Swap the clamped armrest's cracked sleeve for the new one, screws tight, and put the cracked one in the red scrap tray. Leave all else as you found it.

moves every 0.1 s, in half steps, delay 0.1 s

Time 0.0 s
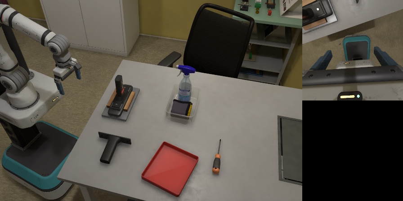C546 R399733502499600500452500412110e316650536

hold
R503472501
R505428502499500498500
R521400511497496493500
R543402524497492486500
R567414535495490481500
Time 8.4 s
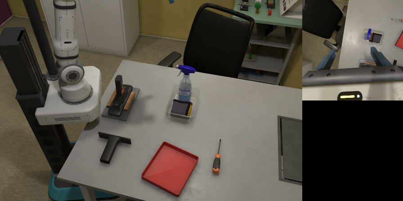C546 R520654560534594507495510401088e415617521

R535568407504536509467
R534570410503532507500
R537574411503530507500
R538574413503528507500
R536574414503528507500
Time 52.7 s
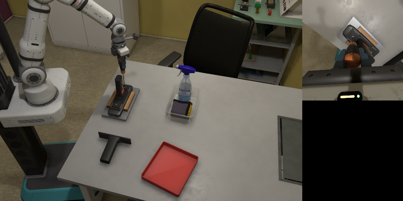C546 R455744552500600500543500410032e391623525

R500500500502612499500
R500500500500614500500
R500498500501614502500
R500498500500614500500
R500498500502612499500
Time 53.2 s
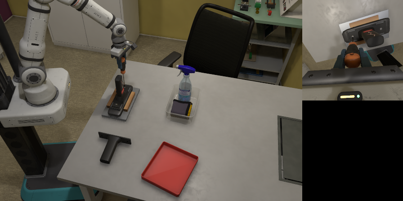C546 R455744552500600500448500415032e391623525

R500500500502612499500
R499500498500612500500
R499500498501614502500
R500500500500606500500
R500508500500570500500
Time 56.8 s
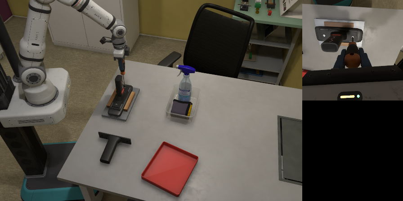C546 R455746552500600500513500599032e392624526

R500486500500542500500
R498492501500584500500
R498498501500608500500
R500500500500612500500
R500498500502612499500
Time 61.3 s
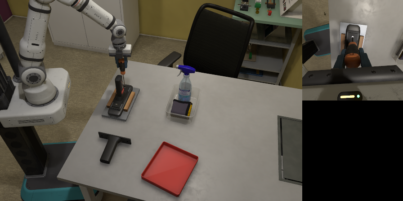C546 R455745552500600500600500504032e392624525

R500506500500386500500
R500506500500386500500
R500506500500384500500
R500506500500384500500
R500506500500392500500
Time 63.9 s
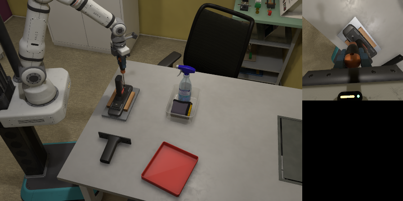C546 R455743552500600500552500414032e390623525

R500500500501612502500
R500500500501612502500
R501500502500614500500
R500498500500614500500
R500498500502614499500
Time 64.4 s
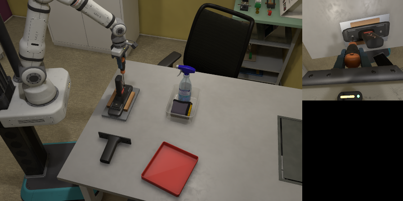C546 R455744552500600500457500410032e390623525

R502500499502612499500
R500500500500612500500
R500498500500612500500
R500500500500606500500
R500508500502570499500
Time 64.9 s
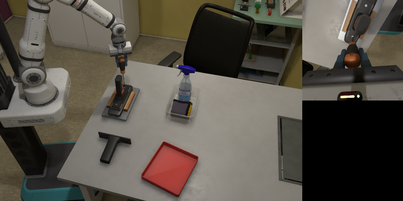C546 R455744552500600500401500487032e390623525

R502516499500522500500
R500514500500460500500
R500506500500416500500
R498504501500392500500
R498504501500386500500
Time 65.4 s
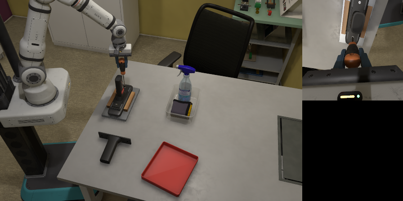C546 R455745552500600500401500490032e392624525

R498504501500384500500
R498504501500384500500
R500504500498386501500
R500504500498386501500
R499504498500384500500
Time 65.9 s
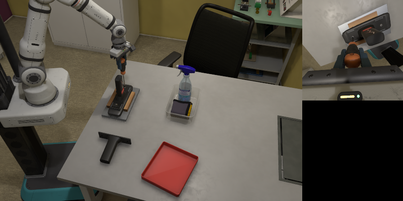C546 R455745552500600500454500411032e392624526

R499504498499384498500
R499504498499386498500
R500504500497386499500
R500504500497384499500
R500504500499384498500
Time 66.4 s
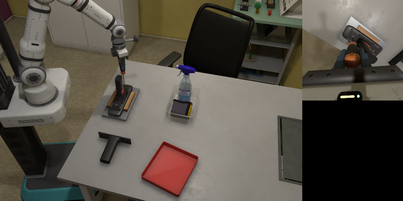C546 R455745552500600500549500413032e392623525

R502504499499384498500
R502504499500386500500
R502504499499386498500
R500504500499386498500
R500506500499384498500
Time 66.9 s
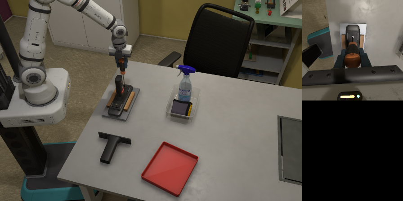C546 R455745552500600500600500493032e392624525

R503506501499384498500
R503506501500384500500
R503506501499386498500
R501506502499386498500
R500506500499392498500
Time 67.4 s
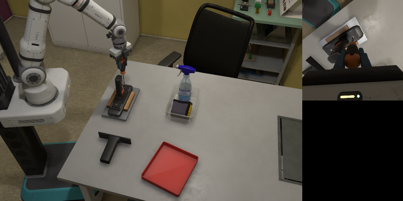C546 R455745552499600500560501580032e392624526

R500506500500428500500
hold
hold
R500506500500498500500
hold
hold
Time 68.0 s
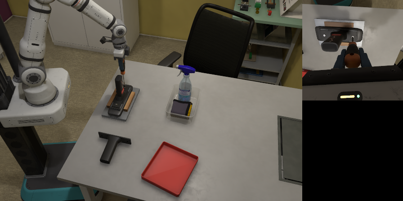C546 R455745552500600500513500599032e392624526

R500496500
R500488500502506499500
R500486500502544499500
R498492501500584500500
R498498501500608500500
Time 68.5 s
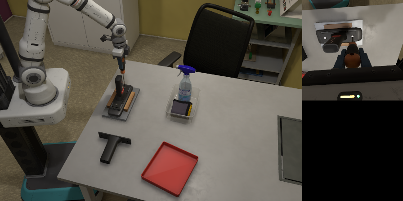C546 R455743552500600500532500595032e391623525

R500500500500612500500
R499498498500612500500
R500498500501612502500
R498500501501612502500
R498500501500614500500
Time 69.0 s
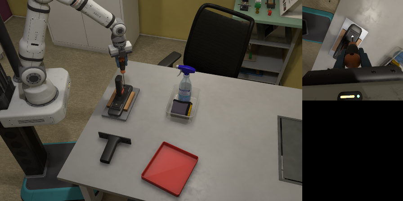C546 R455743552500600500597500526032e390623525

R498500501500614500500
R498498501502614499500
R500498500503612501500
R500498500501612502500
R501500502501612502500
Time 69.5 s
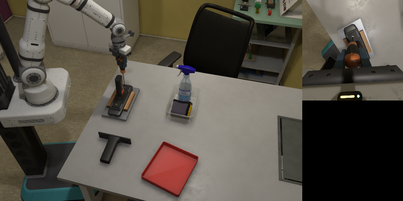C546 R455743552500600500575500433032e390623525

R501500502500614500500
R500500500500614500500
R500498500500612500500
R500500500500612500500
R500500500502614499500
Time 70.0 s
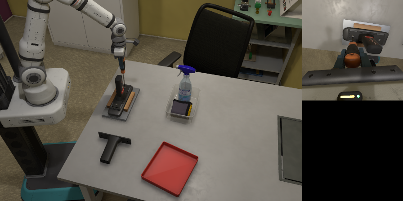C546 R455743552500600500485500401032e391623525

R500500500502614499500
R500498500502612499500
R501498502501612502500
R500498500501614502500
R502500499500614500500
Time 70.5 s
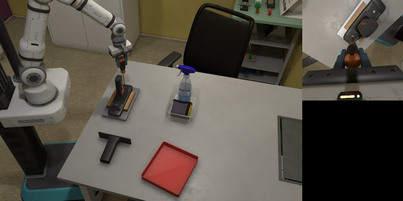C546 R455743552500600500409500458032e390623525

R502502499500606500500
R500508500500568500500
R500516500500520500500
R499514498500460500500
R498506501500416500500
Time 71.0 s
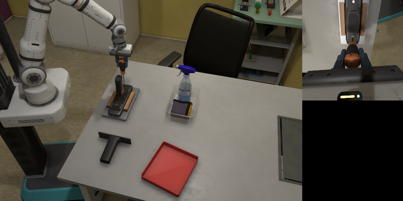C546 R455745552500600500401500513032e392624526

R498504501500392500500
R498504501499386498500
R500504500500384500500
R500504500500384500500
R500504500500386500500
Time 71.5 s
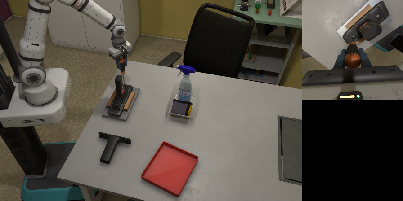C546 R455745552500600500430500428032e392624526

R498504501499386498500
R500504500499384498500
R500504500500384500500
R499504498500386500500
R499504498499386498500
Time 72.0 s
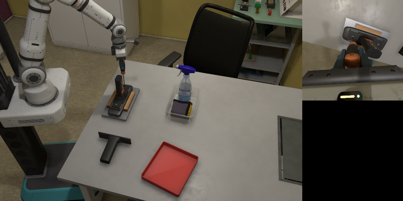C546 R455745552500600500522500402032e392624526

R499504498499384498500
R500504500500384500500
R502504499500386500500
R500504500499386498500
R500504500499384498500
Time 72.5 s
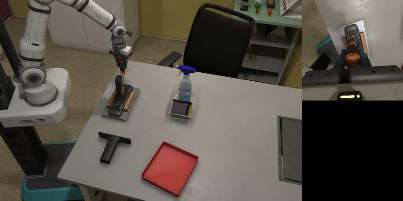C546 R455745552500600500594500465032e392623525

R500504500499392498500
R502504499500430500500
R500504500500470500500
hold
hold
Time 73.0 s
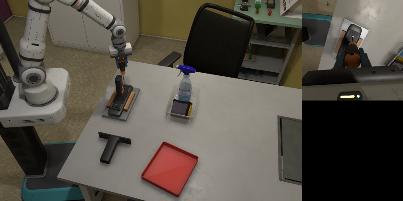C546 R455745552500600500597500525032e392623525

hold
R500502500500510500500
R500500500500520500500
R500490500500518500500
R504478499500516500500
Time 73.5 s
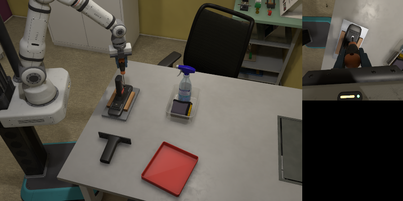C546 R455745552500600500599500517032e391623525

R516470492500546500500
R532468482502584499500
R538468471502608499500
R533470462501614502500
R526474456500614500500
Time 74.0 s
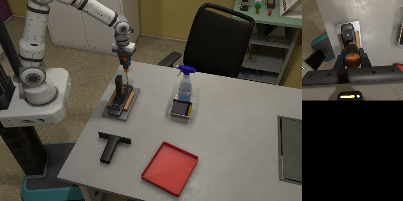C546 R461738547500600500590500457032e390623523

R520480452500614500500
R512484446500614500500
R505486445500614500500
R496490446500614500500
R488494447500614500500
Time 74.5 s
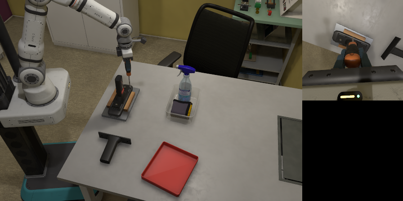C546 R464733534500600500513500401032e389622518

R478498448500614500500
R473502452500614500500
R467508457500614500500
R462512463500614500500
R457520471502614499500
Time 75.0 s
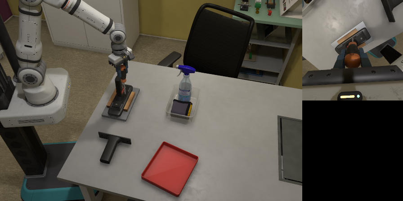C546 R458734522500600500423500436032e384620514

R455526478502614499500
R453534488501614502500
R456536496501606502500
R470524501500568500500
R487508501500528500500
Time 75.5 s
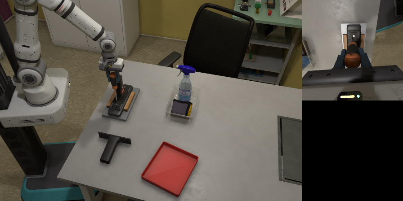C546 R446742519500600500403500526032e380619513

hold
hold
R503508501500500500500
R503516503
R501520504
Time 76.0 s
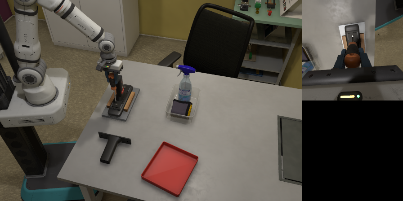C546 R446743519500600500405500531032e380619513

R501516502
R500512500
R500510500500492500500
R500506500499456498500
R498506501499414498500
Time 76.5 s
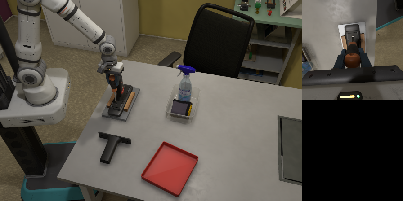C546 R446746519500600500404500527032e383620513

R500506500499390498500
R500506500498386501500
R500506500498384501500
R499506498499384498500
R499506498499384498500
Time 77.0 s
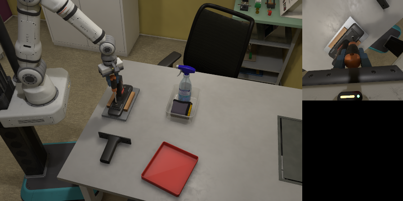C546 R446746520500600500422500438032e383619513

R499506498499386498500
R500506500497384499500
R499506498497384499500
R501506497497384499500
R501506497497384499500
